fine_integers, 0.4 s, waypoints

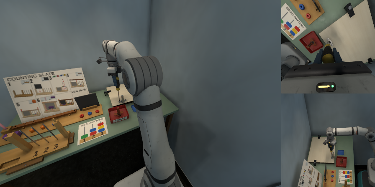R 593 23 201, -1 0 -100, 88 -48 -1, 31. Base. Camera 3 113 515, 74 -34 -58, -42 -91 0
59301,2312,20068,-26980,-16063,157,3130,0,0,0

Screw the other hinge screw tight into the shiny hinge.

59403,2281,20628,-22911,-21496,182,13,8,0,0
